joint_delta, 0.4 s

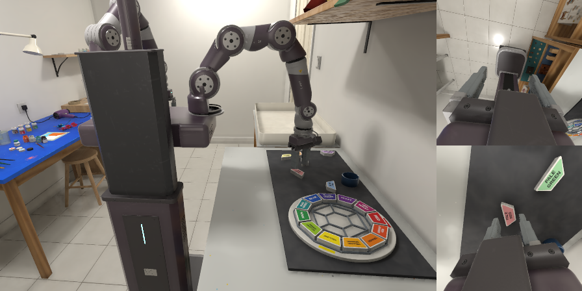R joints 83 35 39 89 0 17 -116, 106 -551 882, 0 0 -100, 55 -84 0, 43. L joints -22 13 24 118 0 25 22, 343 71 1023, 0 0 -100, 0 -100 0, 94. Torso joints 794. Base. Camera -817 -339 1342, 92 11 -38, 11 -99 -4

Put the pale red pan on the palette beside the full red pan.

R501536505475500483498500 B500500500
